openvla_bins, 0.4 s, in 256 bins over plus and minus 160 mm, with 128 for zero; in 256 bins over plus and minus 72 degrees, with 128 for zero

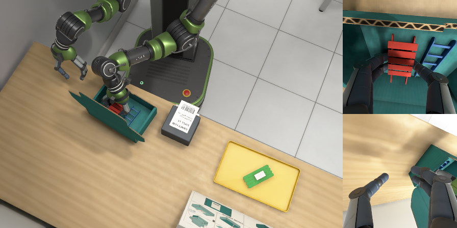R -381 -153 1521, 17 69 70, 98 -3 -21, 48, tips 0 -33 145, 12 31 146, -12 32 147. L -225 -21 1553, -21 47 86, 82 56 -10, 33, tips 0 27 145, 12 -23 146, -12 -23 146. Base. Camera 1489, 2 -32 -95

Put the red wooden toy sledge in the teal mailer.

128 128 128 128 128 128 97 128 128 128 128 128 128 128 128 128 128 128 128 128 128 128 83 128 140 130 128 115 131 128 117 130 128 128 128
